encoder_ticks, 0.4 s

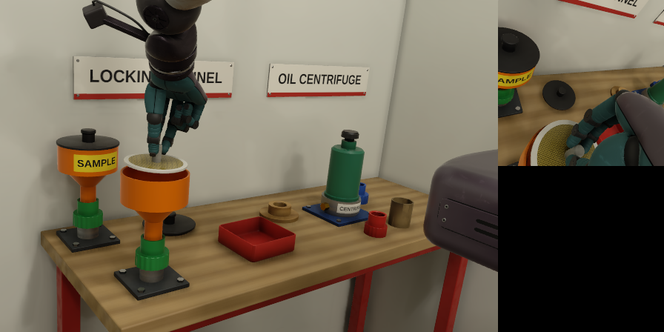R joints -73 52 -51 94 4 35 86, 545 247 226, 10 11 -99, 69 -72 -1, 6, tips 15 35 124, 24 55 125, 6 57 125, -10 43 56, -22 42 51. Torso joints 831. Base. Camera -125 599 408, 76 -60 -26, -60 -80 9
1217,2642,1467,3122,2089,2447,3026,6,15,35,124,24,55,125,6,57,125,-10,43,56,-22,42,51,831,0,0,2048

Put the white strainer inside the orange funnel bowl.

1218,2656,1473,3125,2094,2434,3033,0,15,43,122,23,51,124,6,52,123,-11,43,56,-21,41,51,831,0,0,2048
